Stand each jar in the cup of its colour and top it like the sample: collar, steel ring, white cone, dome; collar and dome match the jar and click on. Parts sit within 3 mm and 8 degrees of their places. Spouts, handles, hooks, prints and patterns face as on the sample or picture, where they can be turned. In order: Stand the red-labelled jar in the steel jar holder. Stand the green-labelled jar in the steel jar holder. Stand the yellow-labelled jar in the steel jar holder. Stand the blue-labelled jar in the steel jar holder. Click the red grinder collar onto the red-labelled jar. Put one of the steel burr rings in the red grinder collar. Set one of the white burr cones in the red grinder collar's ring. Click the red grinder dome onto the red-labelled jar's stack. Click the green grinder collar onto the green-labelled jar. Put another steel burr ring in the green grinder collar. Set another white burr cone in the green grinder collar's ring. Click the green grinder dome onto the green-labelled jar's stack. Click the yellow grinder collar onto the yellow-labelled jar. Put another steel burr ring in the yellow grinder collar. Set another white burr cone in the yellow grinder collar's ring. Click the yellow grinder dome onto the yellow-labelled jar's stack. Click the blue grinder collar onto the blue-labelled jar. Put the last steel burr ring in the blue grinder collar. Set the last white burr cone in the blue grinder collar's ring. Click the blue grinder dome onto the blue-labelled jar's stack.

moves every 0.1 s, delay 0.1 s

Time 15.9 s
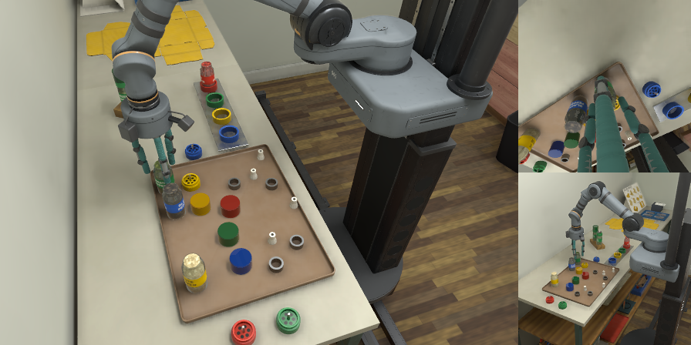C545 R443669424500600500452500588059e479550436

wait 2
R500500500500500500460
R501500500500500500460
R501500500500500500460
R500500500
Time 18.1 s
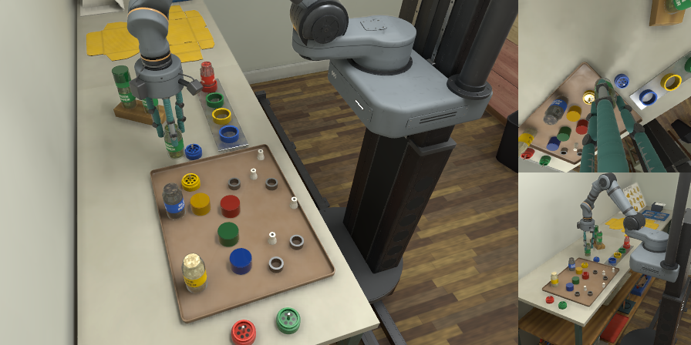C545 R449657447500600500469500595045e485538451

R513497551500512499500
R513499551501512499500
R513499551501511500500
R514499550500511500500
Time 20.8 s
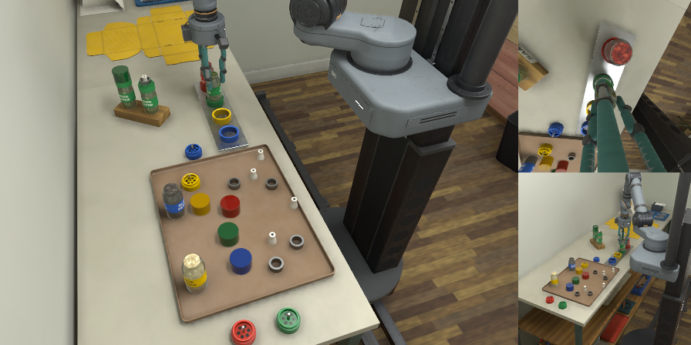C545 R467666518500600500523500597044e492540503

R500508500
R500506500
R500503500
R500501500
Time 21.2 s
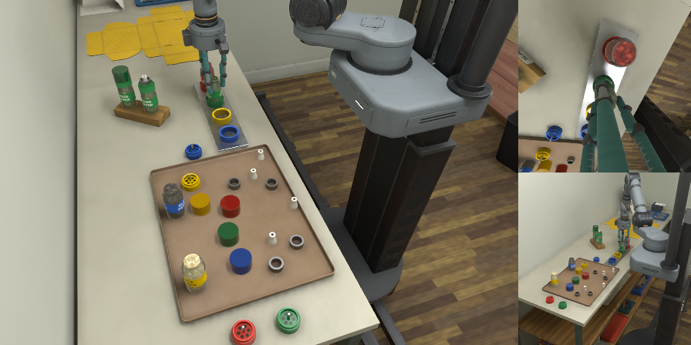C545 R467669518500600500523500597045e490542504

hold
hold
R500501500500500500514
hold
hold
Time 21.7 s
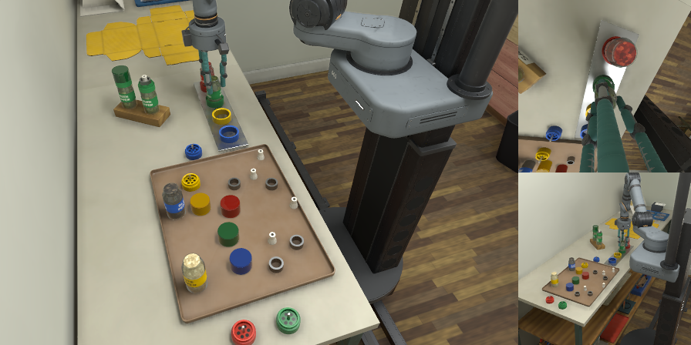C545 R467669518500600500524500597049e490542504

hold
hold
hold
R500494500
R500484500
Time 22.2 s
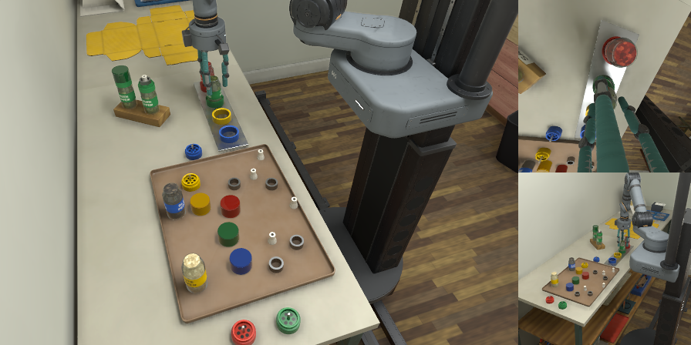C545 R467669518500600500523500597059e490543504

R500470500500499500500
R501458498500498500500
R501452491500497500500
R501455478500496500500
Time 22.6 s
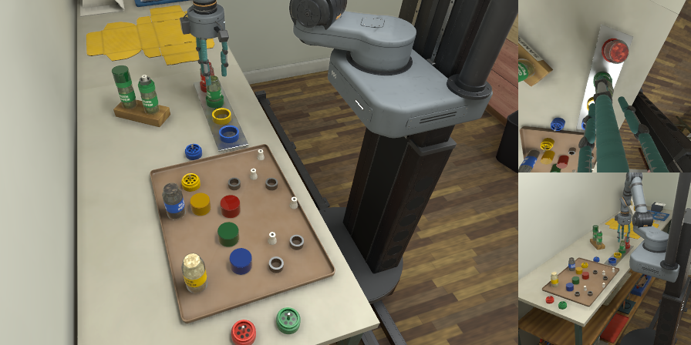C545 R467657518500600500522500598059e496535500

R500466464500495499500
R500482452500495499500
R500495446499495499500
R501501444499495499500
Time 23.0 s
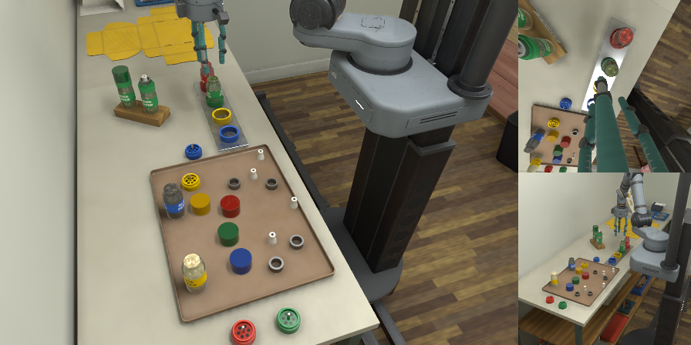C545 R467643504499600501516500599059e505526487

R501503445500495500500
R501504445500495500500
R501504444499495500500
R500504445499495500500
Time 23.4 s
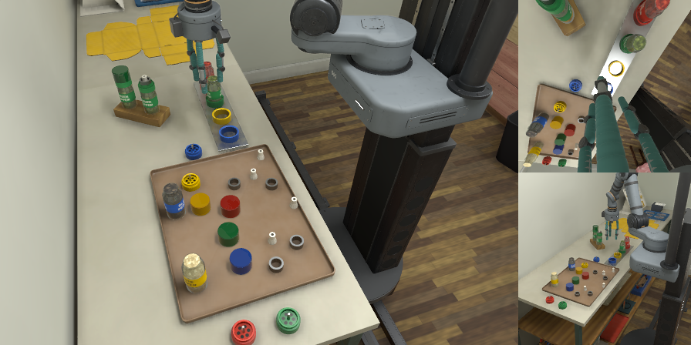C545 R468644480500600501508499600059e505524472

R501504446499495500500
R501504445500495500500
R501504445500495500500
R500504445499495500500
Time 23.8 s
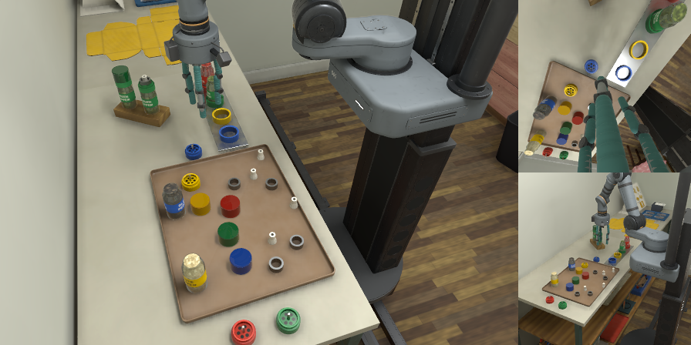C545 R468645456500600501501499600059e504525458

R500504445499495500500
R501503446499495500500
R501503445499495500500
R501504446499495500500
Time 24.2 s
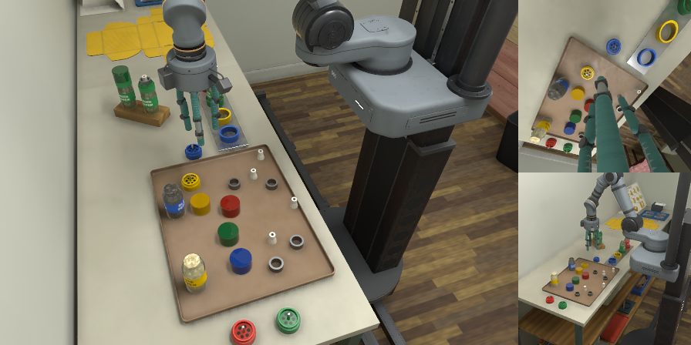C545 R469647432500600500493500600059e503527442

R501504445500495500500
R500504445500495500500
R500504445499495501500
R501504446499495501500
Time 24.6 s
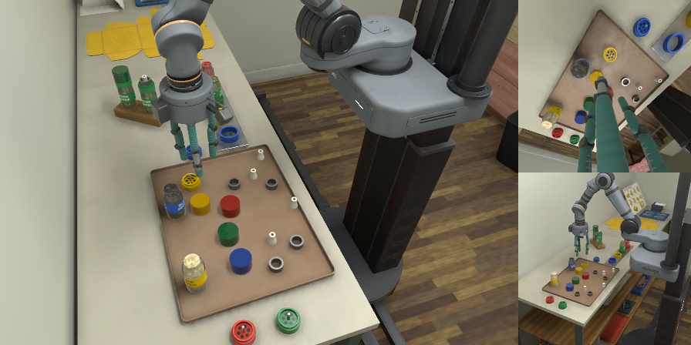C545 R469649405500600501485499599059e503532423

R501504446499495500500
R500504445499495500500
R500504445499495501500
R501504445499495501500
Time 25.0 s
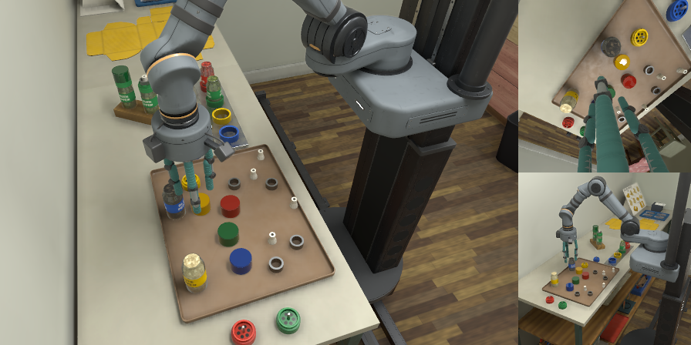C545 R470650384501600501479499598059e503537412

R501507449499495500500
R500512453499495500500
R499515464499496501500
R500516479
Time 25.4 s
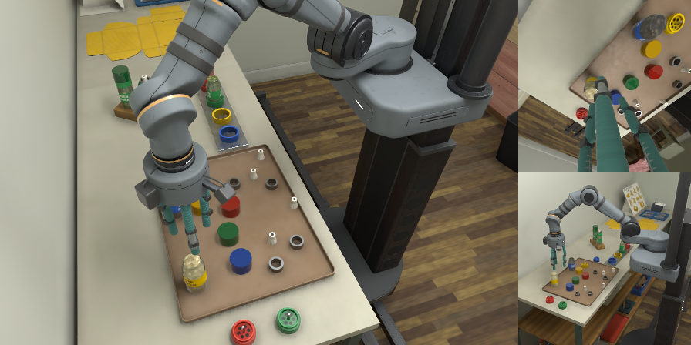C545 R471654362501600501471500596059e504547397

R500512492499499501500
hold
hold
hold
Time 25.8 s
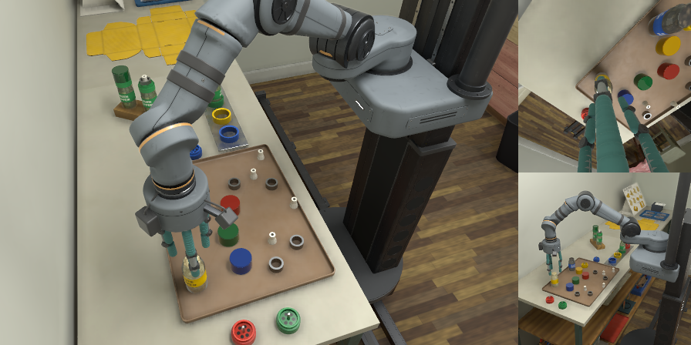C545 R471659356500600500469500595059e503552393

hold
hold
R499504500
R499509500
R499513500
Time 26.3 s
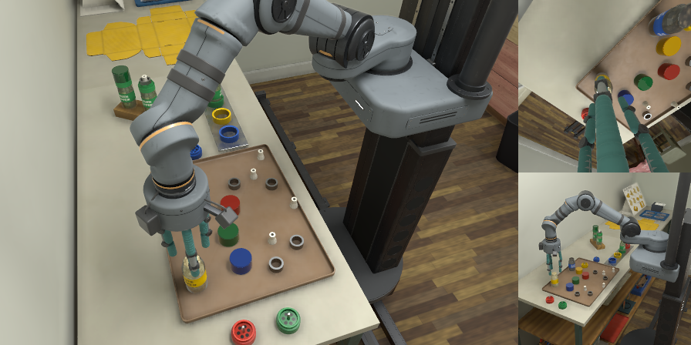C545 R471660357500600500469500595059e503553393

R499515500
R500517500
R500517499
R501513499
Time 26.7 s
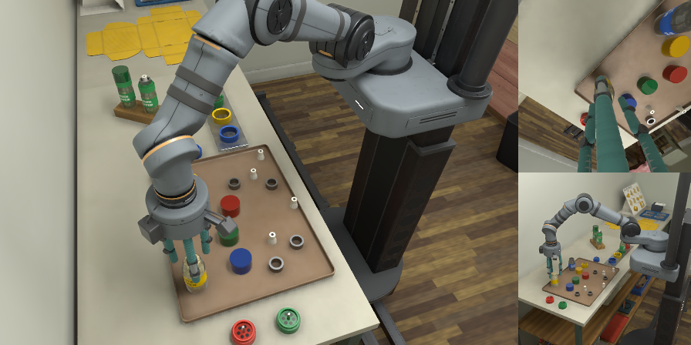C545 R470666357500600500469500595059e502556391

R500508500
hold
R500501500
R500500500
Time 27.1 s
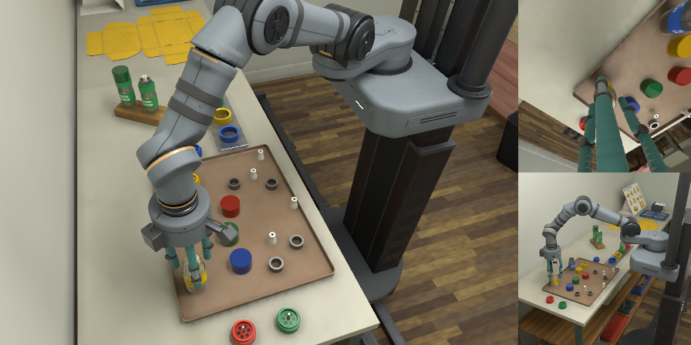C545 R470670356500600500469500595059e501558390

hold
R500500500500500500460
R500500500500500500460
R500500500500500500460
R500500500500500500460
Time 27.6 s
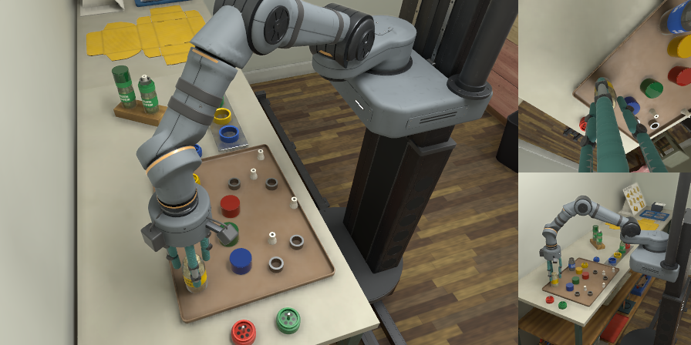C545 R470670356500600500469500595045e501558390

R500500500500500500460
R500500500500500500490
R500499500500500500490
R500492500500500500490
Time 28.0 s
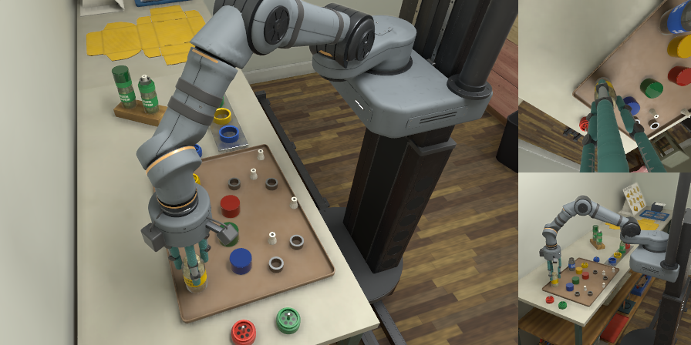C545 R470670356500600500469500595044e501558390

R500484503
R501477515500502500500
R501474528500505499500
R501479542500506499500
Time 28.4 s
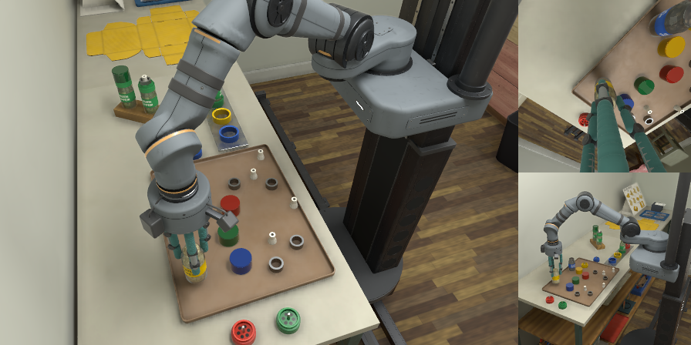C545 R471662360499600500471500596044e502553393

R501486551501507499500
R502492555501508499500
R502494555501507499500
R502496555501507500500
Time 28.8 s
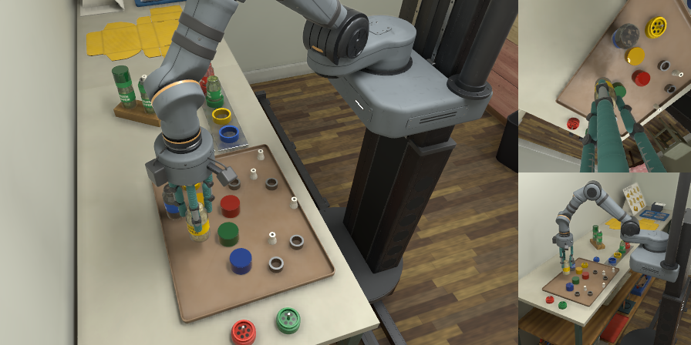C545 R471657382500600499482500598044e502541407

R502498555501507500500
R502499556500508499500
R502499556500508499500
R502499556501507499500
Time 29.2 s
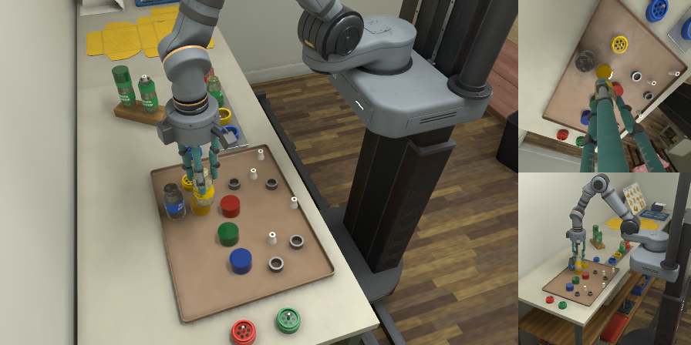C545 R471656406500600499493501600044e501534422

R502499556501507499500
R502499555501507500500
R502500555501507500500
R503500556501507500500
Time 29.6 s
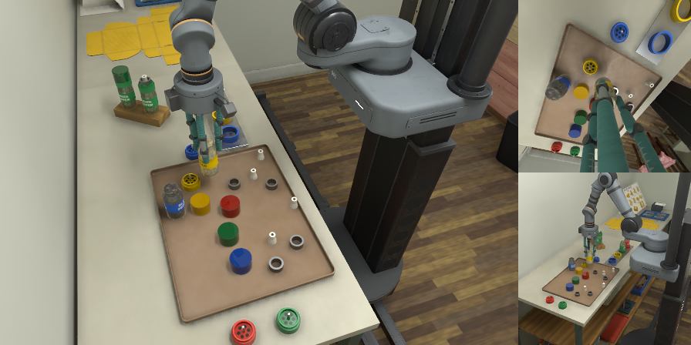C545 R472656430500600500503500600044e499530437

R502499556500508500500
R502499555500508499500
R501500556501507499500
R502501556501507500500
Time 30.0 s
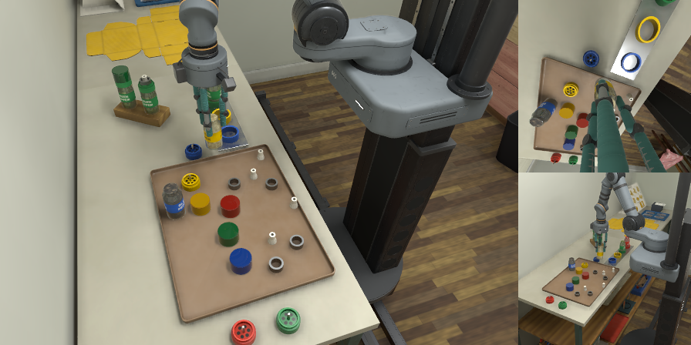C545 R473656454500600499515501599044e498528455

R502501556501507500500
R502501555500507500500
R502503555500508500500
R501506552501507500500
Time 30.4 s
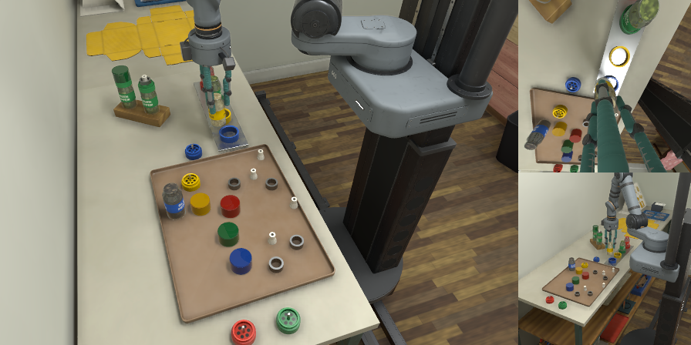C545 R473657482500600499526501596044e497529477

R501509545501506500500
R501511531501504500500
R500511518501502500500
R500506507
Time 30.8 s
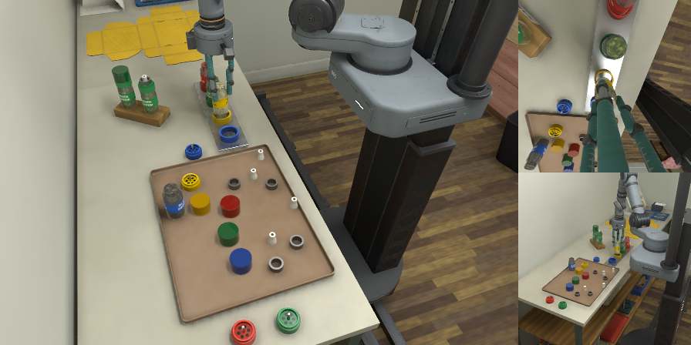C545 R474661496500600500533500595044e494533488

hold
hold
R500500500500501500500
hold
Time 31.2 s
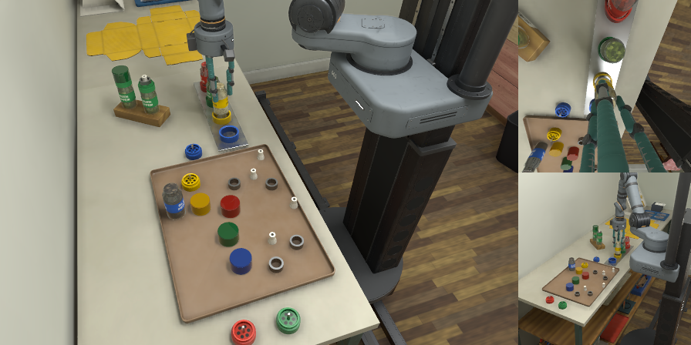C545 R474661497500600500533500595044e494533488

hold
R500499499
hold
hold
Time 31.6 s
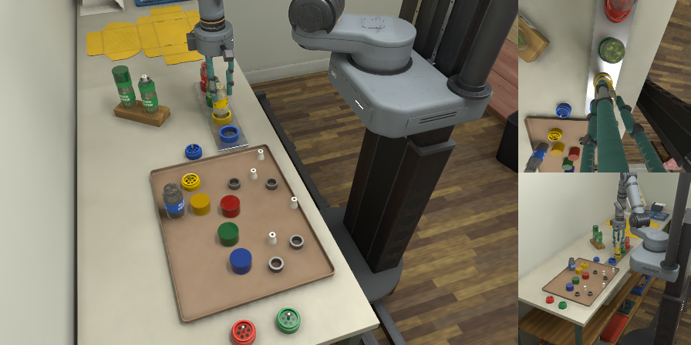C545 R473661497500600500533500594044e494533488

hold
R501504500
R501508500
R501510500
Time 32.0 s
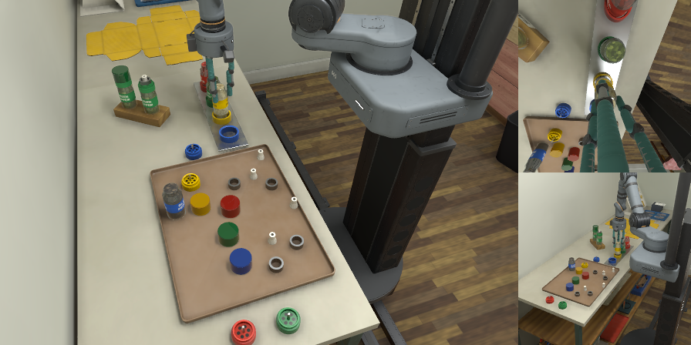C545 R474663496500600500533500594044e493534489

R500510500
R500510500
R500509500
R500508500
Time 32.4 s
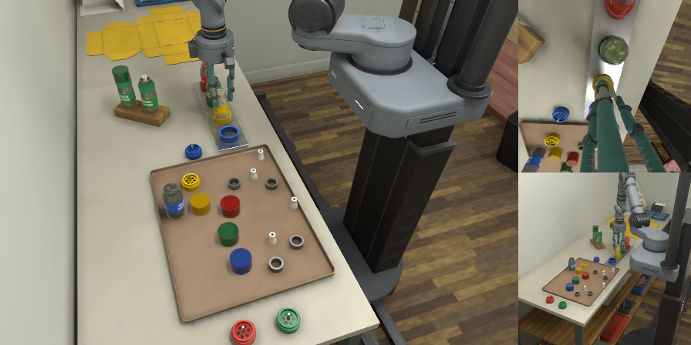C545 R474667497500600500533500594044e490537490

R500506499
R500503499
hold
R500503500
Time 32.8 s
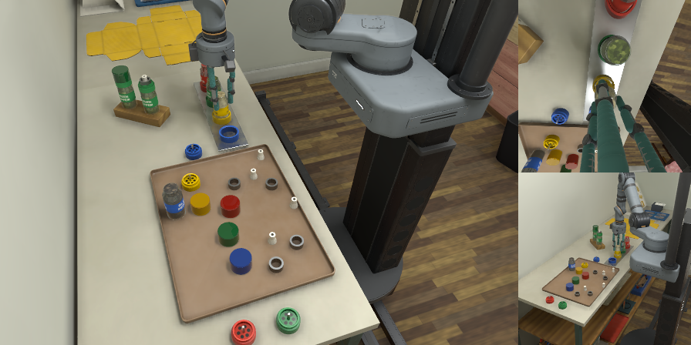C545 R474669496500600501534500594044e489538490

hold
R500503500499499500514
hold
R500503500500500500500
hold
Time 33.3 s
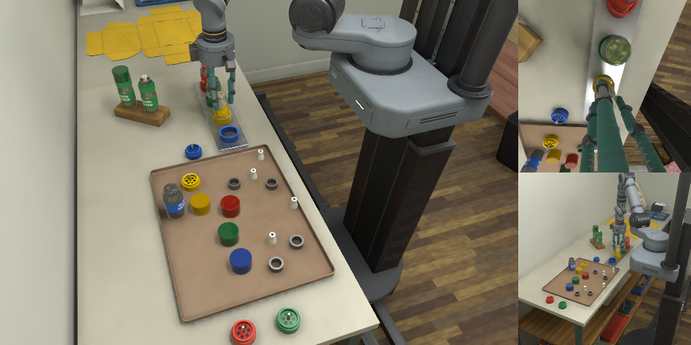C545 R474669496500600500533500595049e488539491

hold
hold
R500499500
R500490500
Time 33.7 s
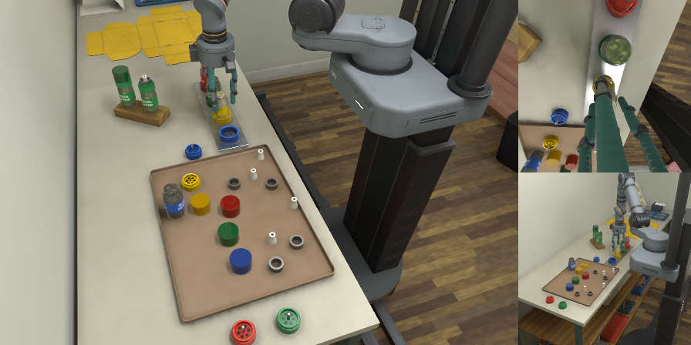C545 R474669496500600500533500594058e488539490

R500479500
R500466500
R499457497500499499500
R497455488500498499500
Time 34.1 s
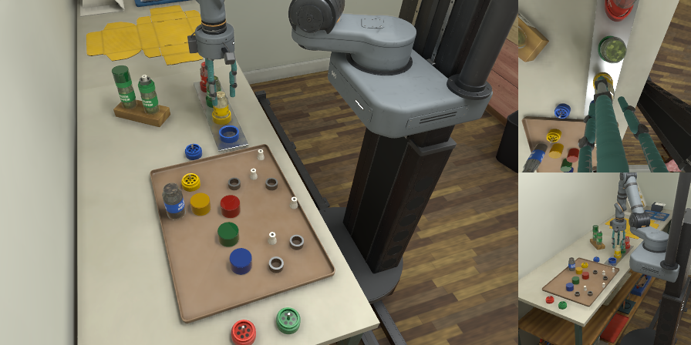C545 R474661496499600500533500594058e495532488

R494459477500497500500
R491473464500497500500
R489487454500497499500
R487499449500497499500
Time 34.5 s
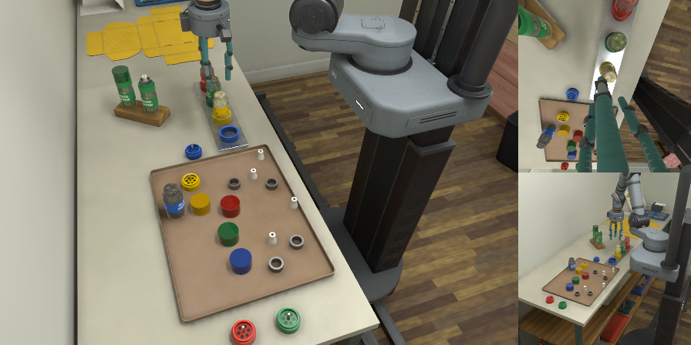C545 R472644487499600500529500596058e507524477

R487505449500497500500
R488507449499497500500
R488506449499497500500
R487506450500497500500
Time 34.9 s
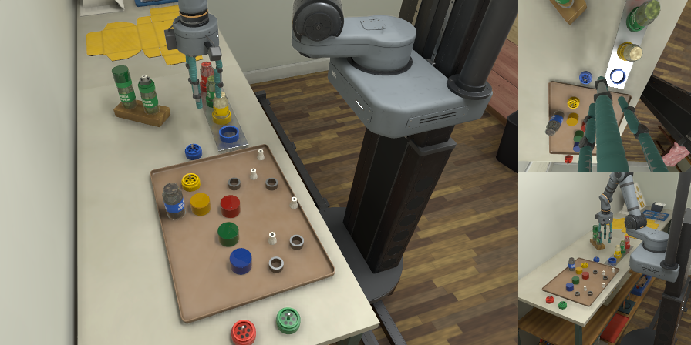C545 R466645465500600500525500597058e503525463

R487506449500497500500
R488506449499497501500
R488506450499497501500
R488506450499496501500
